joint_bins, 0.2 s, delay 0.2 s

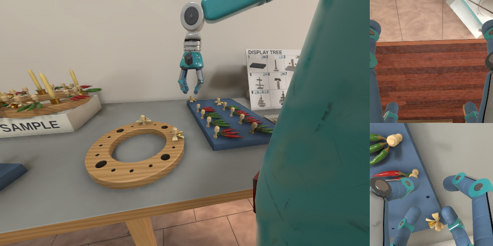R joints 78 95 -87 107 99 -73 44, 405 -473 121, 0 0 -100, 95 -30 1, 40, tips 0 -27 123, 27 0 124, 0 27 123, -26 0 123. L joints 130 99 -98 125 -55 98 -39, 304 346 338, 0 0 -100, 0 -100 0, 126, tips 0 73 123, 73 0 123, 0 -73 123, -73 0 123. Torso joints 416. Base. Head -53 29. Camera 132 -73 235, 53 -70 -48, -80 -61 0

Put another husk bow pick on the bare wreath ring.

118 140 126 112 136 134 138 82 128 128 128 128 128 128 128 128 128 128 128 128 128 128 128 128 128 128 128 255 128 128 128 128 128 128 128 128 128 128 128 128 128 128 128 128 128 128
